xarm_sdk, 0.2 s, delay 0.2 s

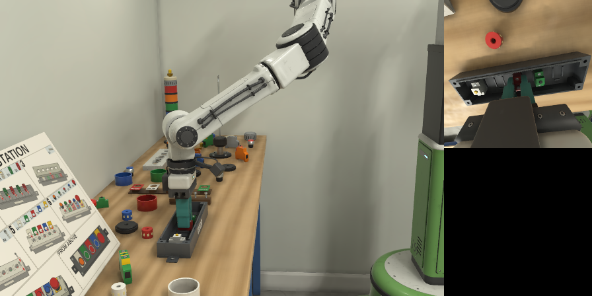R 656 423 33, 0 0 -100, 0 -100 0, 15. Base. Camera 435 1451 459, 12 -97 -23, -99 -12 -3
arm.set_servo_cartesian([655.6, 422.8, 33.2, -179.8, 0.2, 0.0])
arm.set_gripper_position(135)
base.move(0.0, 0.0, 0.0)

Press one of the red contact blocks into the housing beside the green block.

arm.set_servo_cartesian([655.9, 422.6, 28.7, -179.8, 0.1, 0.0])
arm.set_gripper_position(0)
